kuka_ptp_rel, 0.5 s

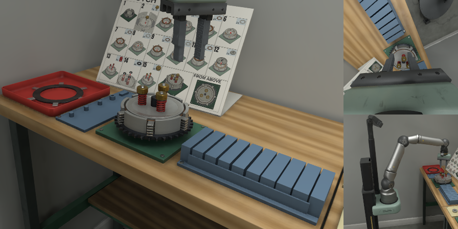R joints -30 22 -29 83 11 78 115, 558 81 209, 0 1 -100, -91 42 0, 36. Torso joints 441. Camera 23 -224 372, 77 48 -43, 55 -83 7

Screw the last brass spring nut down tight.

PTP_REL {A1 1.29, A2 -0.91, A3 0.13, A4 0.91, A5 -0.80, A6 -0.17, A7 -5.32}
